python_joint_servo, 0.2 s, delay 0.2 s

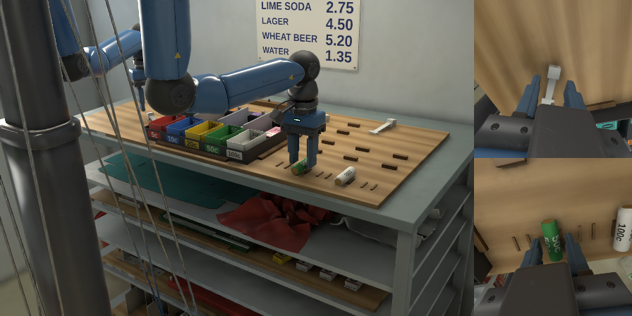R joints 22 -10 106 0 -96 -22, 348 -326 41, 0 0 -100, 0 -100 0, 38. L joints 12 1 98 0 -100 51, 435 293 63, 0 0 -100, 89 -45 0, 40. Torso joints 828. Base. Camera -600 -883 514, 72 58 -39, 61 -79 -5
right.servo_j([0.389, -0.183, 1.854, -0.002, -1.675, -0.392])
right.gripper.move(0.038)
left.servo_j([0.215, 0.020, 1.717, 0.001, -1.740, 0.891])
left.gripper.move(0.040)
torso.move(0.828)
base.move(0.000, 0.000, 0.000)

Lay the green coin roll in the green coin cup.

right.servo_j([0.388, -0.185, 1.840, -0.002, -1.657, -0.392])
right.gripper.move(0.018)
